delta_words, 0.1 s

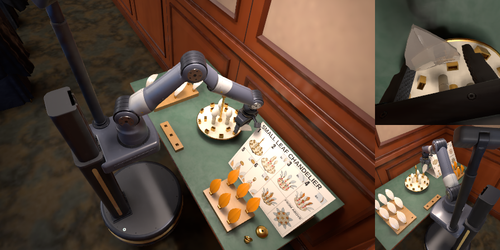R 290 978 779, -7 99 8, -79 -1 -61, 67. Base. Camera 1096, 1 78 63, 100 -1 0

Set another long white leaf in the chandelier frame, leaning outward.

R up 4
